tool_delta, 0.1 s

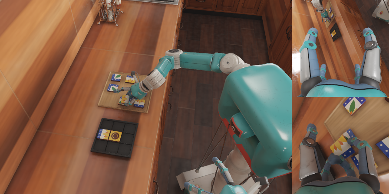R -94 1012 821, -64 76 8, 76 65 -11, 46, tips 0 -76 122, 32 0 126, 0 -17 79, -30 0 125. L 177 700 258, -34 67 66, 92 37 10, 126, tips 0 73 123, 73 0 123, 0 -73 123, -73 0 123. Base. Camera 1076, 0 77 63, 100 0 0

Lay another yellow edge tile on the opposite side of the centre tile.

R450504491500501501501t500499500i494500499m500500500r506500499 L500500500 B500500500
